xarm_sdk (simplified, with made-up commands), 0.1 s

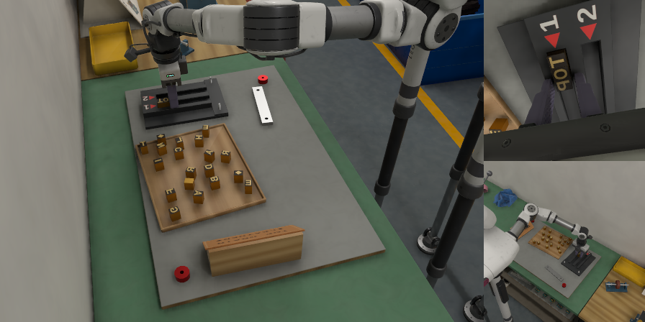R 747 -243 49, 0 -1 -100, -4 -100 1, 28. Base. Camera 822 780 772, -17 -71 -68, -96 26 -3
arm.set_servo_cartesian([746.6, -243.1, 48.8, 179.6, -0.1, -2.4])
arm.set_gripper_position(218)
base.move(0.0, 0.0, 0.0)

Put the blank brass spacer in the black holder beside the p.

arm.set_servo_cartesian([746.6, -243.1, 50.8, 179.5, -0.1, -2.3])
base.move(-0.2, -0.1, 0.0)
